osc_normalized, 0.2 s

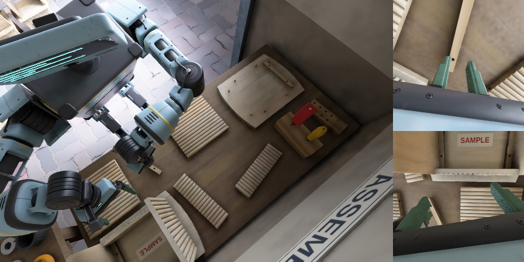R 499 -266 217, 30 1 -95, 0 -100 -1, 110. L 422 -111 76, 0 -1 -100, -20 98 -1, 29. Base. Camera 710 -66 880, -26 22 -94, 76 65 -6

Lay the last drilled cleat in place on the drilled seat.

[0.000, 0.000, 0.000, 0.000, 0.000, 0.000, -1.00, -0.001, -0.045, -0.026, -0.005, 0.003, -0.045, 0.47, 0.000, 0.000, 0.000]
